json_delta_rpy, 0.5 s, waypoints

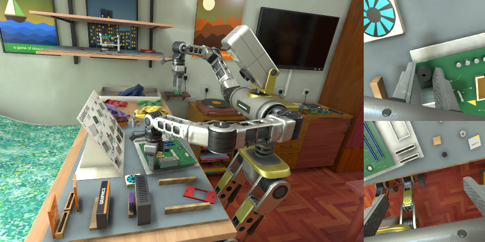R 358 -309 308, 0 0 -100, 0 -100 0, 110. L 523 63 50, 0 0 -100, -32 -95 0, 26. Base. Camera 614 822 558, -24 -90 -36, -97 23 8

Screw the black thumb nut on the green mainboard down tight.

{"right": {"position": {"x": 0.0, "y": 0.0, "z": 0.1}}, "left": {"position": {"x": 0.1, "y": 0.2, "z": 0.1}, "rotation": {"roll": 0.0, "pitch": 0.0, "yaw": 68.1}, "grip": 0.23}, "base": {"forward": -0.1, "left": 0.0, "turn_left": 0.0}}
